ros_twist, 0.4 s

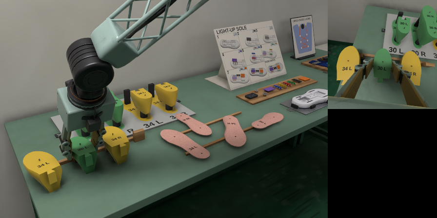R 820 -657 67, 0 -47 -88, -100 0 0, 67. Camera 1027 97 570, -49 -75 -45, -83 55 0

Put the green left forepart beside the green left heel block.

twist: {linear: {x: -0.006, y: -0.026, z: 0.104}, angular: {x: 0.00, y: 0.00, z: 0.00}}
gripper: {position: 0.057}
